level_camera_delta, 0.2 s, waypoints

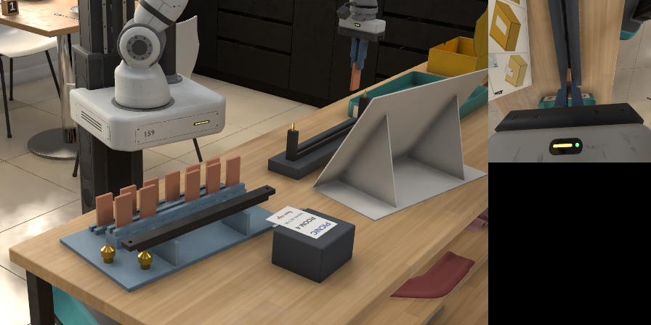R 315 519 1849, -1 100 -1, -79 0 62, 6. Base. Camera 732, 2 40 92, 100 -4 0

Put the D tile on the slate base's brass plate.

R512504512500500500494 B500500500
